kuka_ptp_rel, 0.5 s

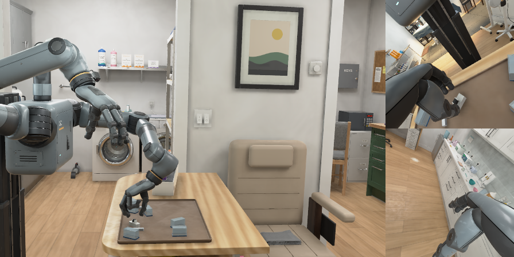R joints 93 145 -69 121 -81 81 -147, 349 -453 1260, 0 1 -100, 83 -56 0, 96, tips 17 -13 122, 29 106 123, 6 107 125, -18 107 121. L joints 77 32 -81 96 121 -80 -94, 390 -38 916, -4 0 -100, 97 23 -4, 33, tips 17 -22 124, 26 -72 125, 6 -72 124, -13 -40 66. Torso joints 696. Base. Camera 520 -1507 1424, 5 99 -13, 100 -5 3

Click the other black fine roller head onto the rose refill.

R: PTP_REL {A1 -0.03, A2 0.10, A3 -0.25, A4 0.17, A5 -0.09, A6 -0.26, A7 0.04}
L: PTP_REL {A1 -0.17, A2 7.70, A3 0.72, A4 8.11, A5 0.21, A6 11.67, A7 15.44}
L: GRIP(22.7)
L: SET_thumb({thumb_x 0.7, thumb_y -2.5, thumb_z 0.0})
L: SET_index({index_x -0.3, index_y 2.5, index_z 0.8})
L: SET_middle({middle_x 0.0, middle_y 3.8, middle_z 0.4})
L: SET_ring({ring_x 0.2, ring_y -0.2, ring_z 1.2})
SET_torso({t1 1.6})
